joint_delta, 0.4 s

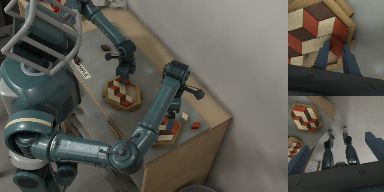R joints 104 19 -75 80 -80 111 -115, 476 -69 396, 0 0 -100, 0 -100 0, 110. L joints 23 80 -49 121 -113 74 17, 319 362 58, 1 1 -100, 40 92 1, 26. Torso joints 503. Base. Camera 319 -927 1527, 5 63 -77, 100 3 8

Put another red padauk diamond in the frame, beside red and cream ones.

R500500500501500500500500 L497495497494498498498495 B500500500
